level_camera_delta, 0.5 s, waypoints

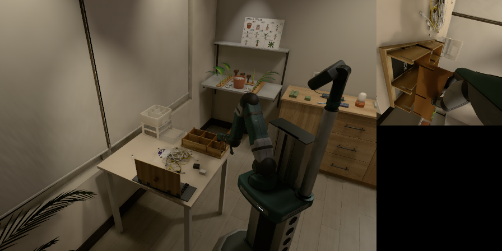R 263 1010 1556, 38 46 81, -89 -5 44, 0, tips 15 39 124, 16 53 126, 7 45 63. Base. Camera 1151, 0 51 86, 100 0 0

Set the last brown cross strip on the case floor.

R498515496501500501500t503512496i502488495m500500500 B500500500
